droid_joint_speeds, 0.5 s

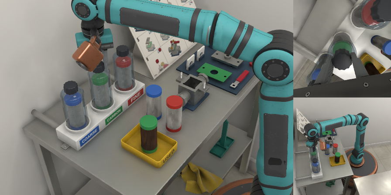R joints -33 4 83 0 93 -124, 595 348 1076, 0 0 -100, -40 -92 0, 40. Camera -322 812 1815, 61 -44 -66, -60 -80 -2

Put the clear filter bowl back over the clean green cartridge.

[0.00, 0.00, 0.00, 0.00, 0.00, 1.27, 0.72]
